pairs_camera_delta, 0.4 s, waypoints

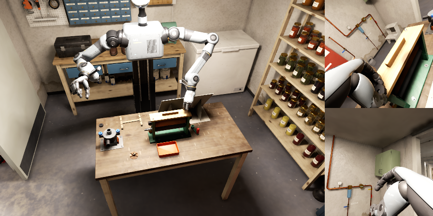R -434 -65 1167, 31 93 -19, -49 -2 -87, 19, tips 16 22 123, 26 70 125, 6 44 75, -13 40 67. L 175 -2 1569, 0 74 67, 26 -65 72, 22, tips 18 -25 123, 25 -62 124, 6 -65 124, -13 -40 61. Base. Camera 1288, 1 -75 -66

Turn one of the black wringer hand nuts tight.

R: position x=+0 y=+2 z=+0 rotation rx=+0.0 ry=+0.0 rz=+0.0 grip=+1 thumb thumb_x=+0 thumb_y=+0 thumb_z=+0 index index_x=+0 index_y=+0 index_z=+0 middle middle_x=+0 middle_y=+0 middle_z=-1 ring ring_x=+0 ring_y=+0 ring_z=-1 | L: position x=+0 y=+1 z=-1 rotation rx=-0.1 ry=+9.8 rz=+8.6 grip=-15 thumb thumb_x=+5 thumb_y=-44 thumb_z=-22 index index_x=-2 index_y=+22 index_z=-10 middle middle_x=+0 middle_y=+21 middle_z=-10 ring ring_x=+0 ring_y=-1 ring_z=-3 | base forward=+0 left=+0 turn_left=+0.0
